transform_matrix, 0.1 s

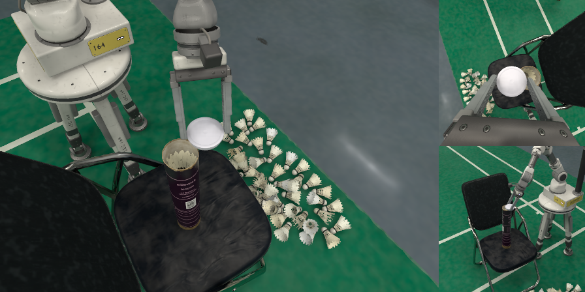R 596 81 845, 40 -19 -90, -44 -90 -1, 68. Camera 844 -98 1280, -40 35 -85, 60 80 5
matrix: 0.804 -0.438 0.401 0.596 -0.396 -0.899 -0.187 0.081 0.443 -0.008 -0.897 0.845; gripper: 0.068

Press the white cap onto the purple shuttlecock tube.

matrix: 0.803 -0.454 0.387 0.566 -0.410 -0.891 -0.196 0.067 0.434 -0.001 -0.901 0.844; gripper: 0.063
